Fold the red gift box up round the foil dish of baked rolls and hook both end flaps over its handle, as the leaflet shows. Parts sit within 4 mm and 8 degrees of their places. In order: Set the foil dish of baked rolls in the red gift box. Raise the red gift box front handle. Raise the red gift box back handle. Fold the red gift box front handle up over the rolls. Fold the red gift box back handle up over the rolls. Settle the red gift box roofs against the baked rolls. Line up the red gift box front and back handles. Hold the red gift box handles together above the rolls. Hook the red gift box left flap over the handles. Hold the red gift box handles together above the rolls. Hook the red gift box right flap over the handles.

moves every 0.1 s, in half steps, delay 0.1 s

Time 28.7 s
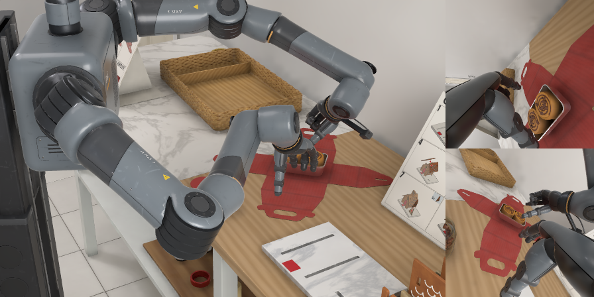C528 R539692573501600504547497588096t517487622i529606623m506607625r482607621e489649470 L556694626445581518470501405070t516512622i529395624m506456576r487460571e504614629

Rm500492500r500498500 Lm500500499
Rm500470495r502475501
Ri500499500m500447475r505445485 Lr500500499
Rm500447454r505440460
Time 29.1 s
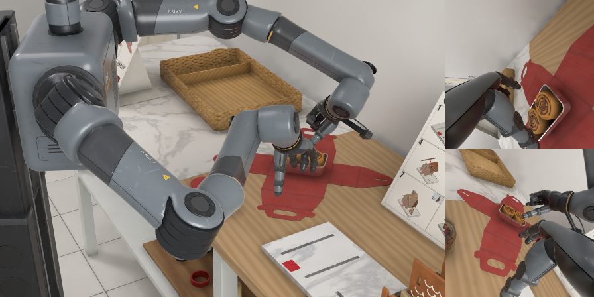C528 R539692573501600503547497588096t517487622i529606623m506597624r483601622e489649470 L556694626445581518470501405071t517513622i529395623m506456575r487460567e504614629

Rm500467457r503459446
Rr501485463
Rm500498491
Rr500500495
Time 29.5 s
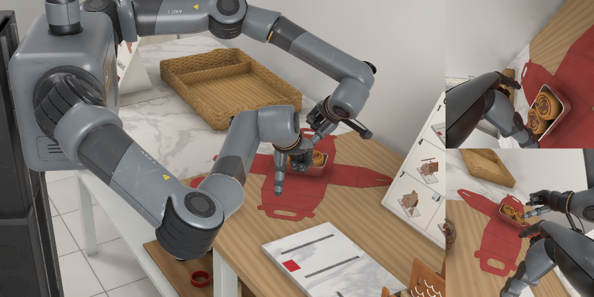C528 R539692573501600504547496588071t517487622i529605624m506544578r487540572e489649470 L556694626445581518470501405071t517513622i529395623m506456575r487460567e504614629

hold
hold
Rr500500499
Rr500500499
hold
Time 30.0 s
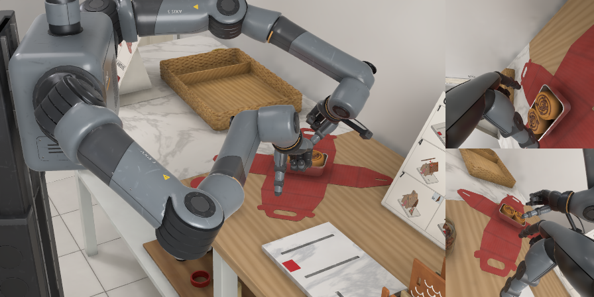C528 R539692573501600503547497588071t517487622i529605624m506544575r487540567e489649470 L556694626445581518470501405071t517513622i529395623m506456575r487460567e504614629

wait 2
R500502500t500504501i499491501 L501500510499498497500t500496501i499509501
R498504499t500509502i499486502 L502502524499498493500t500490502i499514502
R497506501t500511502i499484498 L505504544498496487500t500487501i499516498
R497508501t500512500i499487492 L507504557498494483500t500488501i499513492
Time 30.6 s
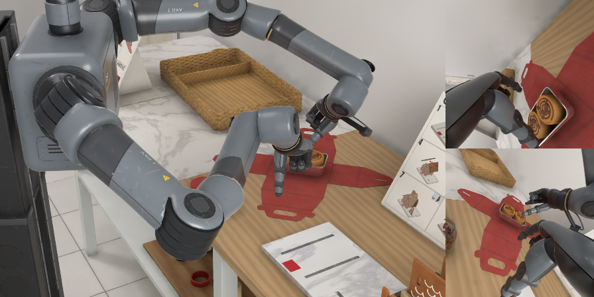C528 R539692573501600504547496588059t517493623i528594625m506544575r487540567e489649470 L557695630447583517471501404061t517508623i528405625m506456575r487460567e504613631

R497510501t500511495i499488486 L509504565497492480500i499512486
R496510500t500510492i499489487 L508506567496492479500i499511487
R496510500t500512486i499490492 L507506566496494479500t499499497i499510492
R496510500t500511488i500496497 L507504566497494480500t500495492i500504497e483480543
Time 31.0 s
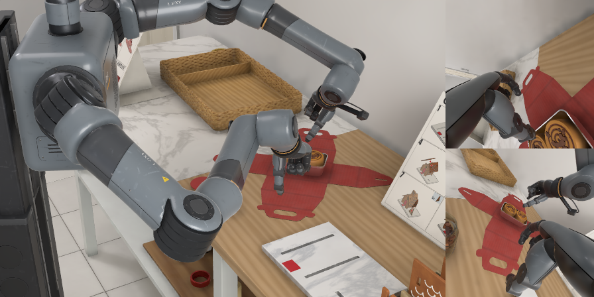C528 R539694573501600504547497588036t517507618i527577611m506544575r487540567e488650470 L559696644460591512477503403042t517497624i527422611m506456575r487460567e501610641

R496510500t500510491i500497499 L508504567497492480500t500489485i500503499
R496510500t500501501i500496499m500500499 L508506567497492480500t500489485
R497510501t500508499i499490497m500500497r500500498 L507506566497492480500t500490490
R497510501t500503499i500498500m500500499r500501500 L507506566497492477500t500501502i500503499
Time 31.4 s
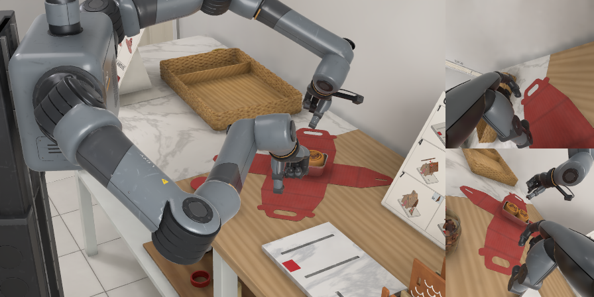C528 R538697573501600503547497588024t517517610i526572609m506544575r487540567e487651470 L562698658473596509483504401028t517485610i526426609m506456575r487460567e497607651

R496510500t500502497i500503501m500500501r500500501 L507506566497494477500t500499502i500505499m500500498r500499498
R496510500r500500501 L507506566497494480500t500499499i500501500m500500499r500499500
R498510499 L507506566497492480500t500493496i500502500m500500499r500500499
R498512499500502500500 L509508562497492480500t501492496i500503499m500500497r500500497
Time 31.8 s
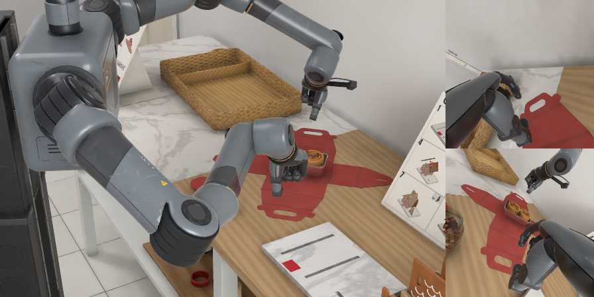C528 R537699574501600503547496588022t517520608i526573609m506544575r487540567e487652470 L564699673488599505490504401024t517483610i526430608m506456574r487459566e492606659

R496522500 L507520552498494483500t500498499i500498501m500500501r500500501
R496534500 L504532541498496487500t500501500
R500548500 L503546523499498493500
R502556501 L501556510i500498500r500500501
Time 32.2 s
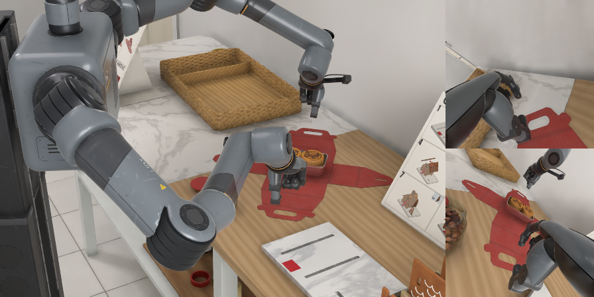C528 R536705573501600503548497588022t517519607i526573609m506544575r487540567e485655470 L565705683499600503495503400021t518479608i526428609m506456574r487459566e490609664

R500550500 L502550501501500498500
R500534500 L500534500
R498516499 L498514499
hold
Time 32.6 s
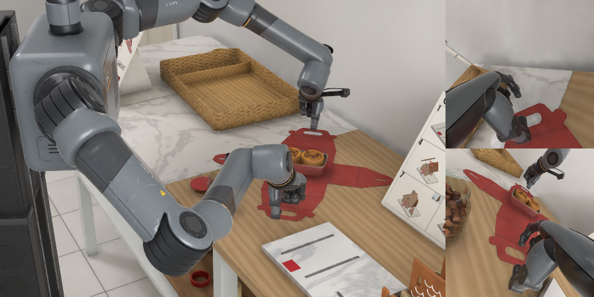C528 R537714573501600503548497588022t517519607i526573609m506544575r487540567e483659472 L566714684500600504495504400022t517480608i526427609m506456575r487459567e491615662

hold
R500500500 L500500500
R503502499 L500502500
R507508499 L500508500498498499500
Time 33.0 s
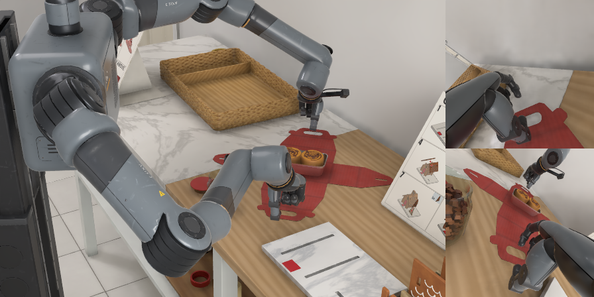C528 R537715573501600503548497588022t517519607i526573609m506544575r487540567e483659472 L566714684500600504495504400022t517480608i526427609m506456575r487459567e491616662

R512514500 L498516499
R510520499 L498522499
R504522500 L500522500
R500518500 L499518502
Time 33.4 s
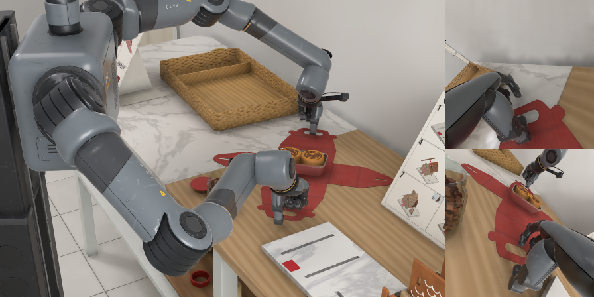C528 R539718573501600503548497588022t517519607i526573609m506544575r487540567e483660473 L565718684501600503496503400022t517480608i526427609m506456575r487459567e492618662

R500512500 L500512500
L498508499
R501506498
hold
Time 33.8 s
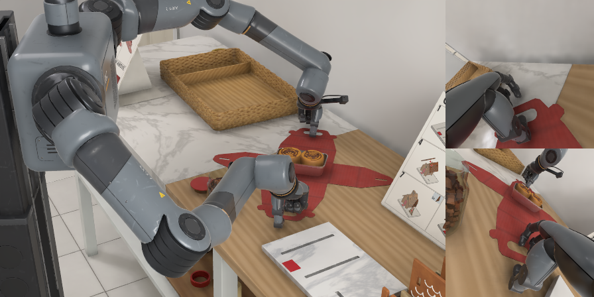C528 R539720573501600504548496588022t517519607i526573609m506544575r487540567e483661473 L565720684501600503496503400022t518480607i526427609m506456575r487459567e492620661

Lt499501501
Rt500502501i500497500 Lt500498501i500503500
Rt500505500i499495500 Lt500496501i500505500
hold
Ri500495500 Li500505500
Ri500495500 Lt500498500i500505500
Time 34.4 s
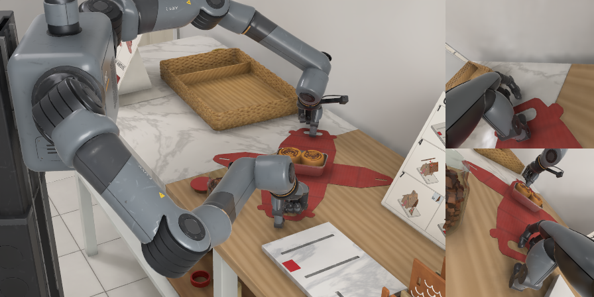C528 R538720573501600503548497588017t517522607i526568609m506544575r487540567e483661473 L565719683501600503496503400017t518477607i526431609m506456575r487459567e492620661

Rt500502501i500495500 Lt500498500i500505500
Rt500502501i500495500 Lt500497500i500505500
Rt500504501i500495500 Lt500497501i500505500
Ri500495500 Lt500496501i500505500
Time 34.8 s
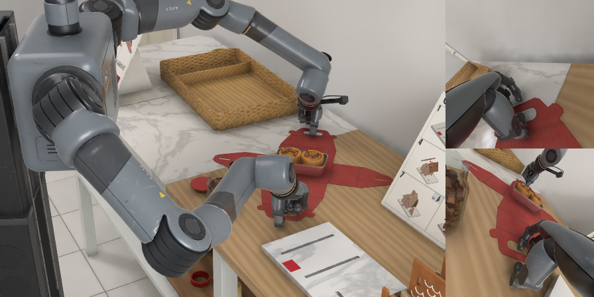C528 R539720573501600503548497588012t517524607i525562609m506544575r487540567e483661473 L565720684501600503496503400011t518474607i525437609m506456575r487459567e492620661

Rt500505500i500495500 Li500505500
Ri500495500 Lt499496500i499505500
Rt500504501i500501500 Lt499496500i500500499
Rt500504501i500502500 Li500498500
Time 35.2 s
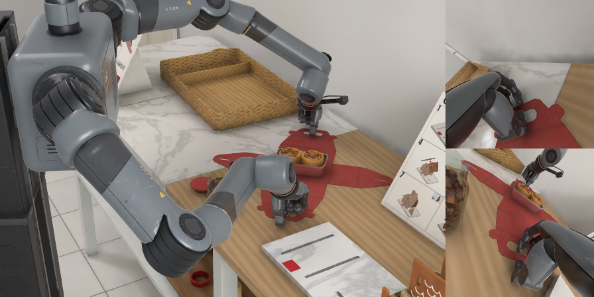C528 R539720573501600503548497588005t517529607i525557609m506544575r487540567e483661473 L565720684501600503496503400004t517470607i525443609m506456575r487459567e492620661

Rt500504501 Lt500499500i500503499
Rt500504500 Lt501494497i499509496m500500498r500500498
Rt500501500i500497499 Lt502489495i499514493m500500497r500500497
Rt501507497i500492496m500500497r500500498 Lt502486494i499515491
Rt502512495i499487493r500500497 Lt503485493i499516491m500500497r500500497
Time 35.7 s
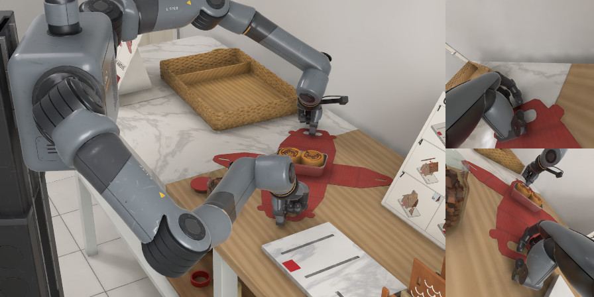C528 R539720573501600503548497588003t517531607i525558609m506544575r487540567e483661473 L565720684501600503496503400004t517470607i525443609m506456573r487459565e492620661

Rt502515494i499487492m500500497 Lm500500497r500500497
Ri499486492m500500497r500500497 Li499516490m500500497
Rt502516493m500500497r500500497 Lm500500497r500500497
Rm500500497
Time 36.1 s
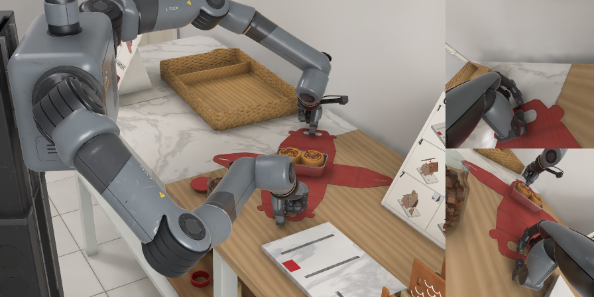C528 R539720573501600503548497588003t517531607i525558609m506544571r487540563e483661473 L565720684501600503496503400004t517470608i525443610m506456569r487459562e492620661

Ri499486491m500500497r500500497 Lt503484493m500500497r500500497
hold
Rm500500497r500500497 Lm500500497r500499498
R502504501
R502500501m500500497r500501498 L500500500500498500500
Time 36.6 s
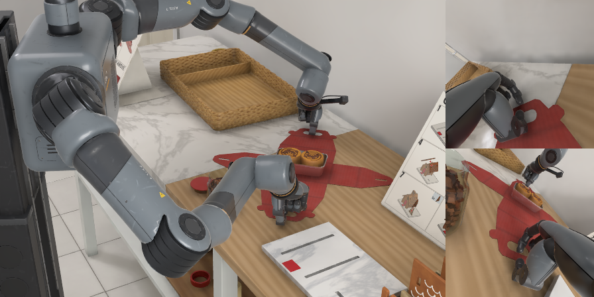C528 R538720573501600503548497588003t517531607i525558609m506544567r487540559e483661473 L565720684501600503496503400004t517470608i525443610m506456565r487459558e492620661

R502494501497500501500e507490499 L498494499503498499500m500499499r500499499
R501482503496500500500 L499482497505500498500
R500470504495500502500m500501499r500501499 L500470496508500498500
R501456507492500502500 L498456492511500497500
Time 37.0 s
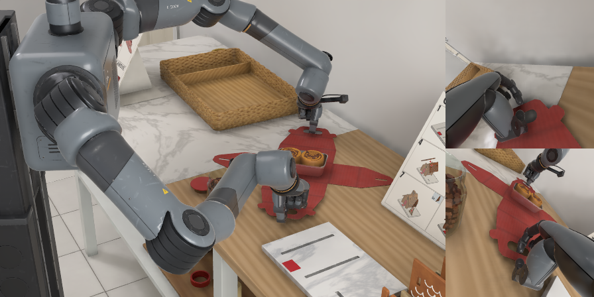C528 R539718573501600501548499588003t517531608i525558609m506544564r487541558e484659473 L565717684502600506496506400004t517470608i525444610m506455564r487458557e492618661

R503446511489500503500 L495448488515500497500
R505440516486500504500 L495444484518500496500
R504440521485500506500 L494444478519500495500
R506440526485500506500 L494442474519500495500e498466495
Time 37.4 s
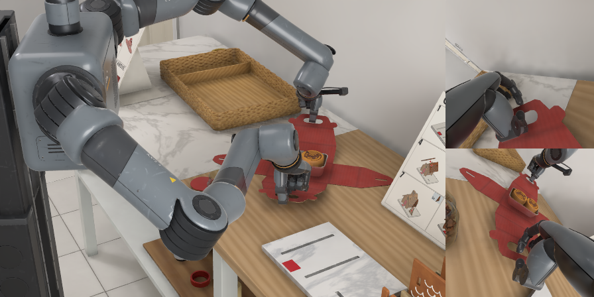C528 R539706575498600492548508587003t516531608i525558610m506545564r487542557e490654476 L565706682505598518497518402004t517470609i525444609m506455564r486458557e492610661

R507442532486500504500t503515494i499491495r500501500 L493444468518500496500
R509446537485500503500i500494498 L491450463516500495500t503483490i499514491
R511450538484500505500 L492454461517498494500
R510456535486500504500t501497502i500503504m500499511r500498510 L492458461516498495500t503482489i499512494
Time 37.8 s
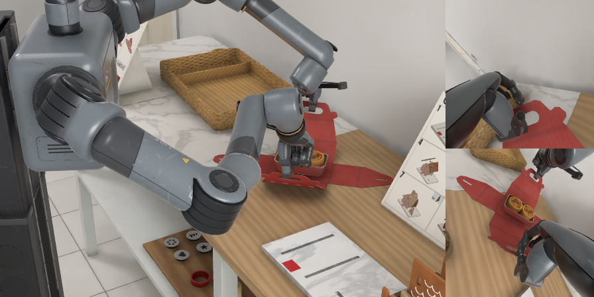C528 R541694581495598481548519586000t516539606i524549605m506545564r486543557e498648485 L563694676509594531498532405004t517471610i525445607m506455564r486458557e492602659

R508464530489500503500t501501500i500501502 L492466466515500497500
Rt502507497i500496499m500499506r500498506 L495484481507500499500
R497504496503500499500t503514493i499490493m500500497r500500498 L499506502499500502500
R494526478508500498500t503514492m500500497r500500497 L505526519491500504500
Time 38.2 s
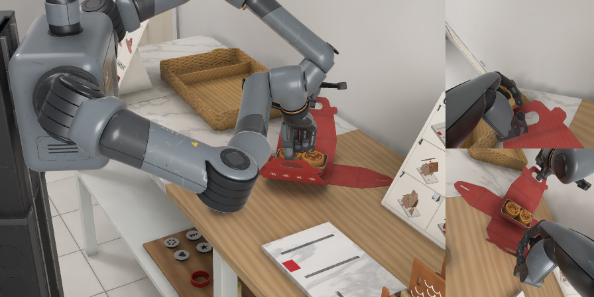C528 R542688586493597475547525584000t517538607i524550607m506544573r487540565e504643494 L562688671511591539499539408004t517471610i525446607m506455564r486458557e493598655

R492540470511500497500t503516492i499489493m500500497r500500497 L508540530484500505500
R491548467514500496500m500500497r500500497e469522448 L509550533481500505500
R492548470514498496500e467522452 L508550530481502505500
R492540477511498497500t503516491i499488492m500500497r500500497 L506540522485502506500
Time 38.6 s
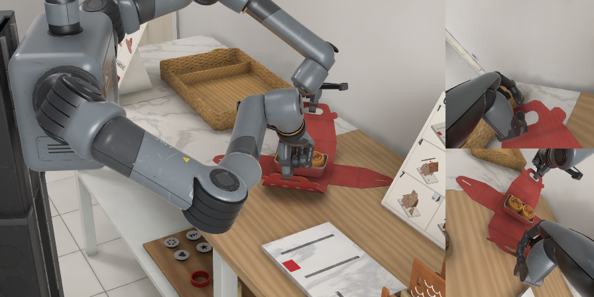C528 R541697580495599484548517586000t517538608i524549607m506544568r487541561e499647485 L564697678508596529498529404004t516470610i525445609m506455564r486458557e492603659

R494528485508500498500m500500497r500501497 L504526514489500503500
R497514494t503517491 L501514507
Rm500501498r500501498
R500500500r500501499
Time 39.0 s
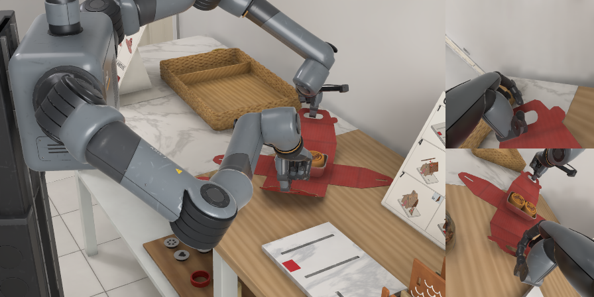C528 R540702577497599489548512587000t516539608i524549608m506544565r487542558e494651479 L564702680506597522497522403004t516470609i525444610m506455564r486458557e492607660

Rt504517490i499487491m500501499r500501499 L500500500
Rt503513493i499490494 Lt502487493i499511494
Rt501505498i500496498 Lt501495498i500504498
Rt500499500i500501500m500499501r500499501 Lt500501500i500499500
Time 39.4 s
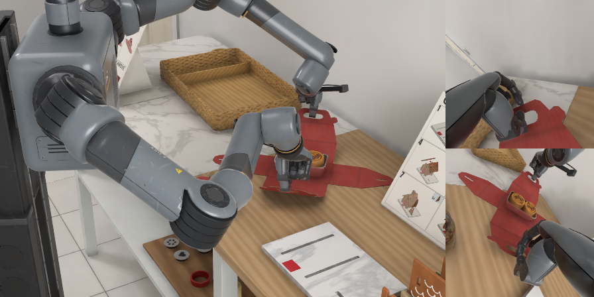C528 R540702577497599488548512587000t516539609i524549608m506545564r486543557e494651479 L564702680506597522497522403004t516470609i525444610m506455564r486458557e492607661

Rt500499500i500502500 Lt500502500
Rt500497499i500506500m500499502r500499502 Lt500503500i500497500
Rt501497499i501506500 Lt500503500i500497500
Rt501494499i501508500m500500503r500499503 Lt500505499i501492499m500500502r500501501
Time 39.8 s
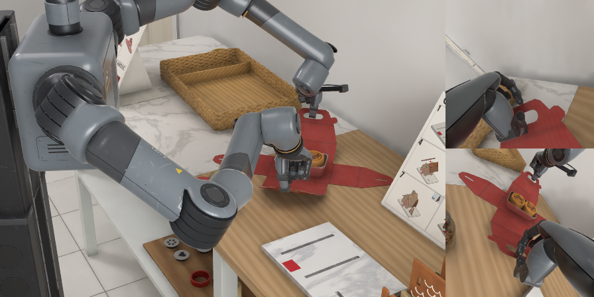C528 R540702577497599488548512587000t516535609i524552608m506544565r487541558e494651479 L564702680506597522497522403007t516472609i525442610m506455564r486458557e492607661

Rt501488500i501512501m500500506r500499505 Lt500508499i501488499m500501505r500501505
Rt501484499i501515501m500500506r500499506 Lt501506499m500502507r500502506
Rt500490500m500500506r500500505 Lt501502500m500501507r500502506
Rt500497499m500500504r500500504 Lt501499500m500500506r500501505
